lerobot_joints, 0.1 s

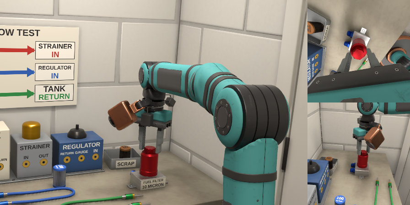R joints 12 3 94 0 83 -134, 677 -126 125, 0 0 -100, -84 -54 0, 46. Camera -510 595 580, 83 -51 -22, -51 -86 7
{"j1.pos": 11.5, "j2.pos": 3.0, "j3.pos": 93.8, "j4.pos": 0.1, "j5.pos": 82.9, "j6.pos": -134.2, "grip.pos": 42}

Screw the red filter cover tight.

{"j1.pos": 11.5, "j2.pos": 3.0, "j3.pos": 93.9, "j4.pos": 0.1, "j5.pos": 82.9, "j6.pos": -133.6, "grip.pos": 14}
